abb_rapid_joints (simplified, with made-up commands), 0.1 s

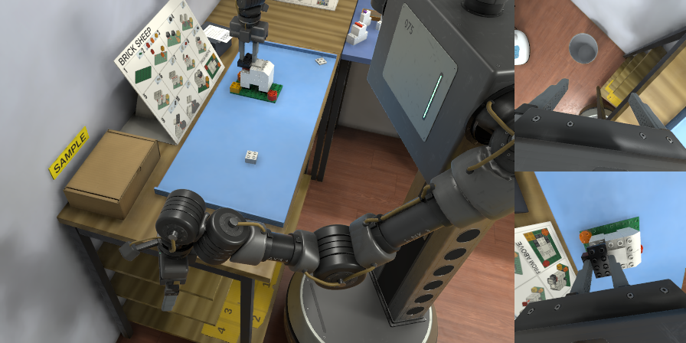R joints 85 85 -100 108 -75 -5 50, 346 -570 134, 0 0 -100, -88 48 0, 31. L joints 35 -6 -6 82 -14 -104 22, 642 162 112, 25 1 -97, 1 -100 0, 110. Torso joints 806. Base. Camera 562 614 927, -14 -65 -75, -98 18 3
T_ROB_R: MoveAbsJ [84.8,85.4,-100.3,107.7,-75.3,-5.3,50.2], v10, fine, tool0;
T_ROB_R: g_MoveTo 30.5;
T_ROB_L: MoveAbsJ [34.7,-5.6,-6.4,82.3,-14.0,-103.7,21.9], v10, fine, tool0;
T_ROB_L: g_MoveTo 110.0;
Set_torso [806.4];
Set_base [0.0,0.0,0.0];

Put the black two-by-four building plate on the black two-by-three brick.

T_ROB_R: MoveAbsJ [83.2,84.7,-101.2,106.2,-72.9,-5.6,49.2], v80, fine, tool0;
T_ROB_R: g_MoveTo 0.1;
T_ROB_L: MoveAbsJ [35.0,-5.6,-6.7,81.6,-14.0,-103.5,22.1], v30, fine, tool0;
